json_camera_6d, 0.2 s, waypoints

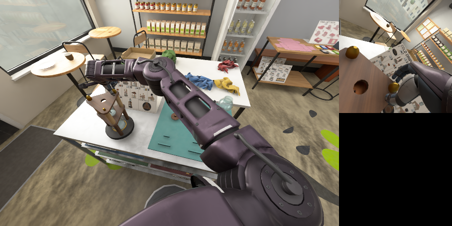R -306 -119 607, 5 57 82, -38 -75 55, 37, tips 13 14 104, 20 64 105, 5 64 105, -8 34 55, -18 33 49. Base. Head -28 52. Camera 1506, 0 -62 -78
{"arm": {"position": [-0.306, -0.119, 0.607], "rotation": [-0.923, 0.340, -0.179, -0.381, -0.747, 0.545], "gripper": 0.037, "thumb": [0.013, 0.014, 0.104], "index": [0.020, 0.064, 0.105], "middle": [0.005, 0.064, 0.105], "ring": [-0.008, 0.034, 0.055], "little": [-0.018, 0.033, 0.049]}, "base": [0.000, 0.000, 0.000], "head": [-0.481, 0.900]}

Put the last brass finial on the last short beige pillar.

{"arm": {"position": [-0.296, -0.143, 0.576], "rotation": [-0.925, 0.337, -0.177, -0.377, -0.747, 0.547], "gripper": 0.037, "thumb": [0.013, 0.014, 0.104], "index": [0.020, 0.063, 0.106], "middle": [0.005, 0.064, 0.105], "ring": [-0.008, 0.034, 0.055], "little": [-0.017, 0.033, 0.049]}, "base": [0.000, 0.000, 0.000], "head": [-0.481, 0.900]}
